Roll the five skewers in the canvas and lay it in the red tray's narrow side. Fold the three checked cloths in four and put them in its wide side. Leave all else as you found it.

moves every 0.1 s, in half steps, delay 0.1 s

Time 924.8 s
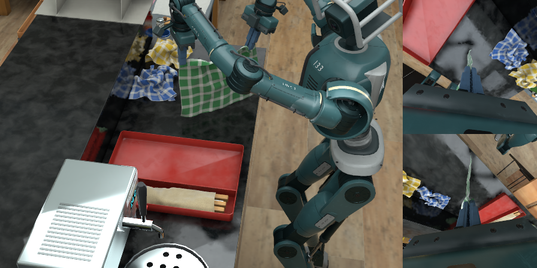C542 R538776664472595488568511428003e572735742 L483776641500600500467500594003e529747588

hold
hold
hold
hold
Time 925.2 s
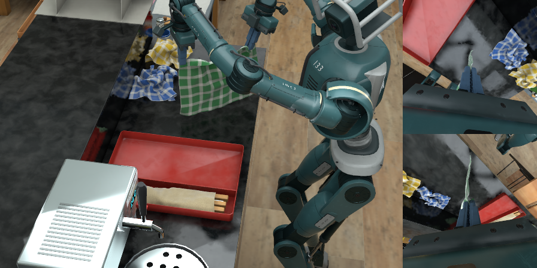C542 R538776664472595488568511428003e572735742 L483776641500600500467500594003e529747588

hold
hold
hold
hold
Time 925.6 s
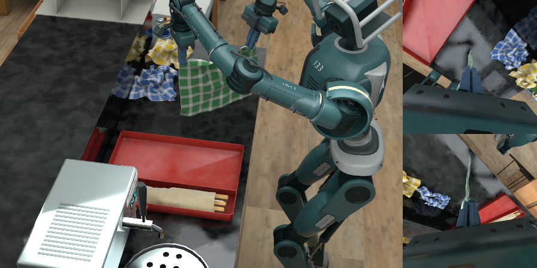C542 R538776664472595488568511428003e572735742 L483776641500600500467500594003e529747588

hold
hold
hold
hold
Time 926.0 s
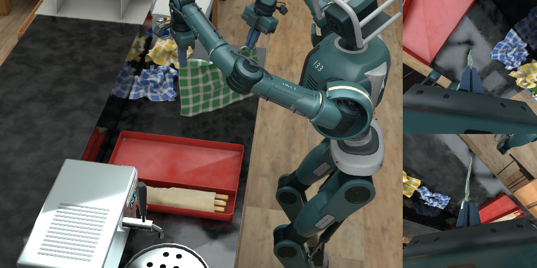C542 R538776664472595488568511428003e572735742 L483776641500600500467500594003e529747587

hold
hold
hold
hold
R500500490500506500500 L499500497500506500500
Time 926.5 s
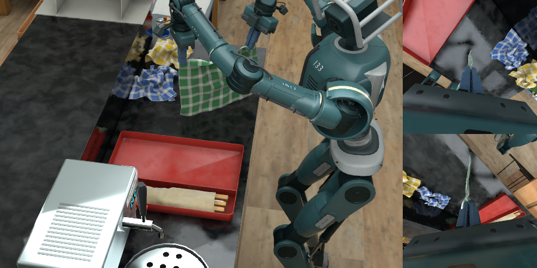C542 R538776664472595488568511428003e572735742 L483776641500600500467500594003e529747587

R499500480501512498500 L497500493500512500500
R499500470501512498500 L496500488500514500500
R499500466499512497500 L495500487500514500500
R500500461499512497500 L495500487500514500500
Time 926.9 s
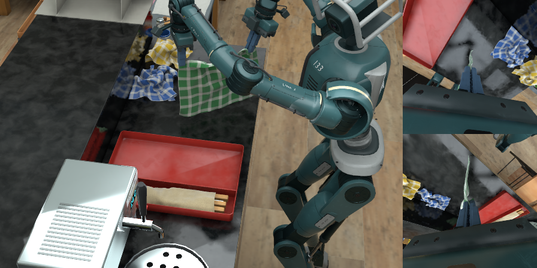C542 R538776659472596491563511423003e570733738 L483776639500600500475500597003e529747586

R499500456501512498500 L495500487500514500500
R499500451500512500500 L494500484500514500500
R500498447500514500500 L494498481500514500500
R498498446501514498500e489476442 L494498481498514499500
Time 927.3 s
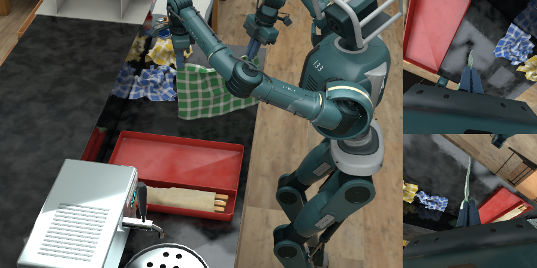C542 R538776649472596494555511417003e565729728 L481776636500600501485499599003e528748584

R498500446499512497500e490478440 L494500481498514499500e503492488
R498500446498512499500 L494500481500514500500e504488483
R499500444500512500500 L494500481500514500500e503492485
R499500444501512498500 L494500481500514500500
